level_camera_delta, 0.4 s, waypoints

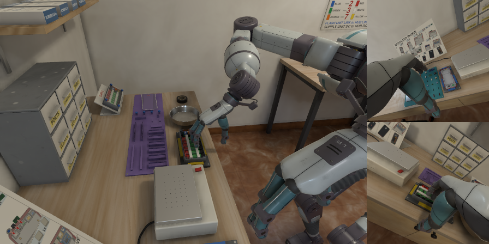R 105 561 696, -1 100 -8, -99 -3 -13, 88, tips 21 3 153, 33 113 154, 8 111 156. L 192 351 244, 0 100 0, 95 0 31, 119, tips 22 14 152, 30 -130 154, 6 -130 154. Base. Camera 621, 0 56 83, 100 0 0

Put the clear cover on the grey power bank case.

R500491500500500497501t500500500i500500500m501501499 L500499500 B500500500
